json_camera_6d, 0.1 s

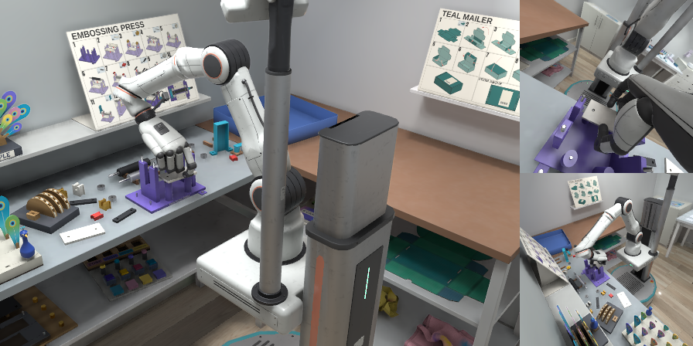R -255 4 1740, 9 85 52, 73 30 -61, 29, tips 23 32 155, 24 101 157, 9 64 89, -14 61 80, -31 59 72. Base. Camera 889, 2 -89 -46
{"arm": {"position": [-0.255, 0.004, 1.740], "rotation": [0.676, -0.439, 0.592, 0.731, 0.299, -0.613], "gripper": 0.029, "thumb": [0.023, 0.032, 0.155], "index": [0.024, 0.101, 0.157], "middle": [0.009, 0.064, 0.089], "ring": [-0.014, 0.061, 0.080], "little": [-0.031, 0.059, 0.072]}, "base": [0.000, 0.000, 0.000]}

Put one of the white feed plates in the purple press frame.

{"arm": {"position": [-0.255, -0.006, 1.733], "rotation": [0.676, -0.439, 0.592, 0.731, 0.299, -0.614], "gripper": 0.031, "thumb": [0.021, 0.030, 0.159], "index": [0.023, 0.103, 0.162], "middle": [0.009, 0.063, 0.090], "ring": [-0.014, 0.061, 0.079], "little": [-0.030, 0.059, 0.072]}, "base": [0.000, 0.000, 0.000]}
